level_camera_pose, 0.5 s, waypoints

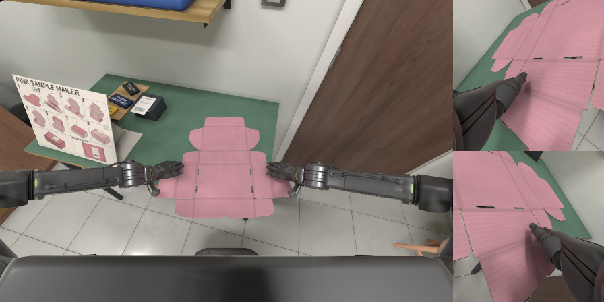R 221 659 285, 6 99 -9, -49 10 87, 26, tips 47 87 63, 22 120 81, 3 131 84, -15 121 82, -34 104 70. L -235 658 290, -5 99 -9, -50 -10 -86, 26, tips 47 -87 62, 23 -122 80, 3 -129 85, -15 -121 82, -34 -103 72. Base. Head 0 56. Camera 1438, 0 83 55, 100 0 0
R555665321506599491451510587026t500500500i500500500m500500500r500500500l500500500 L441665322495599491450490414026t500500500i500500500m500500500r500500500l500500500 B500500500 E500500

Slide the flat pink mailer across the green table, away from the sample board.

R556664325504600493450508586024m501496504l500501500 L443661322495600492450490414025i500499499m503503503
